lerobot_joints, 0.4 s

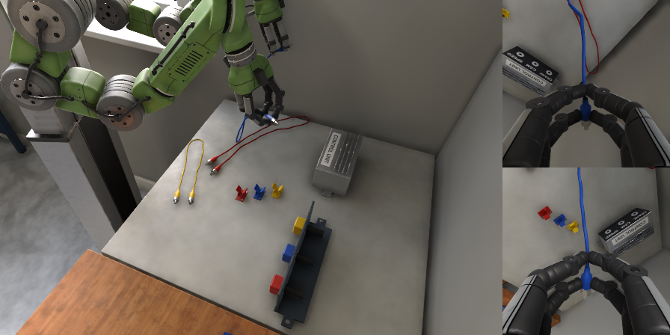R joints -3 -33 90 82 105 164 70, 465 -180 284, 34 1 -94, 74 61 28, 0, tips 19 -4 146, 18 8 147, -18 11 145, -18 -12 145. L joints -8 -20 82 75 107 163 39, 504 139 282, 34 -5 -94, -23 96 -14, 0, tips 19 4 147, 18 -6 146, -18 -12 146, -18 11 145. Torso joints 785. Base. Camera 439 -803 773, -1 68 -73, 100 2 1
{"right_j1.pos": -2.7, "right_j2.pos": -33.2, "right_j3.pos": 89.6, "right_j4.pos": 81.8, "right_j5.pos": 105.5, "right_j6.pos": 163.9, "right_j7.pos": 70.4, "right_grip.pos": 0, "right_thumb_x.pos": 18.6, "right_thumb_y.pos": -3.9, "right_thumb_z.pos": 146.2, "right_index_x.pos": 18.4, "right_index_y.pos": 8.5, "right_index_z.pos": 146.8, "right_middle_x.pos": -18.4, "right_middle_y.pos": 11.0, "right_middle_z.pos": 145.1, "right_ring_x.pos": -18.4, "right_ring_y.pos": -11.7, "right_ring_z.pos": 145.3, "left_j1.pos": -7.6, "left_j2.pos": -19.6, "left_j3.pos": 82.2, "left_j4.pos": 75.1, "left_j5.pos": 107.3, "left_j6.pos": 162.8, "left_j7.pos": 39.5, "left_grip.pos": 0, "left_thumb_x.pos": 19.0, "left_thumb_y.pos": 4.2, "left_thumb_z.pos": 146.6, "left_index_x.pos": 18.4, "left_index_y.pos": -5.9, "left_index_z.pos": 145.5, "left_middle_x.pos": -18.4, "left_middle_y.pos": -11.8, "left_middle_z.pos": 145.7, "left_ring_x.pos": -18.4, "left_ring_y.pos": 11.0, "left_ring_z.pos": 145.0, "t1.pos": 784.8, "forward.pos": 0.0, "left.pos": 0.0, "turn_left.pos": 0.0}

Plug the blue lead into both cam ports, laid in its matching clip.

{"right_j1.pos": -2.8, "right_j2.pos": -33.3, "right_j3.pos": 89.6, "right_j4.pos": 81.8, "right_j5.pos": 105.4, "right_j6.pos": 163.9, "right_j7.pos": 70.4, "right_grip.pos": 0, "right_thumb_x.pos": 18.5, "right_thumb_y.pos": 34.2, "right_thumb_z.pos": 115.9, "right_index_x.pos": 18.4, "right_index_y.pos": -42.6, "right_index_z.pos": 99.8, "right_middle_x.pos": -18.4, "right_middle_y.pos": -36.8, "right_middle_z.pos": 104.7, "right_ring_x.pos": -18.4, "right_ring_y.pos": 36.1, "right_ring_z.pos": 105.4, "left_j1.pos": -7.5, "left_j2.pos": -19.6, "left_j3.pos": 82.2, "left_j4.pos": 75.1, "left_j5.pos": 107.4, "left_j6.pos": 162.8, "left_j7.pos": 39.4, "left_grip.pos": 0, "left_thumb_x.pos": 18.2, "left_thumb_y.pos": -33.3, "left_thumb_z.pos": 116.4, "left_index_x.pos": 18.4, "left_index_y.pos": 42.5, "left_index_z.pos": 99.3, "left_middle_x.pos": -18.4, "left_middle_y.pos": 38.0, "left_middle_z.pos": 103.3, "left_ring_x.pos": -18.4, "left_ring_y.pos": -36.9, "left_ring_z.pos": 105.0, "t1.pos": 784.8, "forward.pos": 30.0, "left.pos": -10.5, "turn_left.pos": -6.5}
